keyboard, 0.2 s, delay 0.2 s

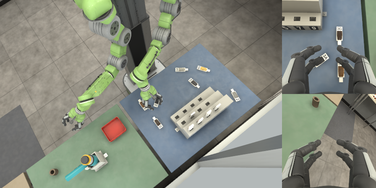R -585 1148 245, -63 67 -39, -77 -45 46, 40, tips 18 -28 146, 18 28 146, -18 28 146, -18 -29 147. L -66 1169 363, 27 88 -39, -82 0 -58, 40, tips 18 28 146, 18 -28 146, -18 -28 147, -18 28 147. Base. Camera 1257, -12 93 35, 99 13 0

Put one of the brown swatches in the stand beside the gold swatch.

R> x1 L> a23 f12 w6 i7 j5
